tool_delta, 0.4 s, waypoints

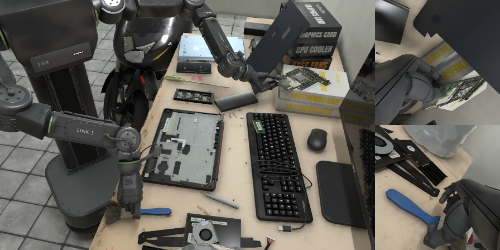R -129 768 465, 9 99 -7, 2 -7 -100, 25, tips 13 13 90, 14 66 92, 5 36 62, -8 34 55, -18 33 50. L 344 687 970, 99 -16 -2, -16 -99 -1, 0, tips 13 -34 105, 20 -46 105, 5 -46 105, -9 -36 47, -18 -35 43. Camera 798, 0 69 72, 100 -1 0

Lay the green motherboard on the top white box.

R500500500500500499501t501500500m500500500r500500500l500500500 L500500500499501500513t500510500i500491500m500492500r500501503l501501501
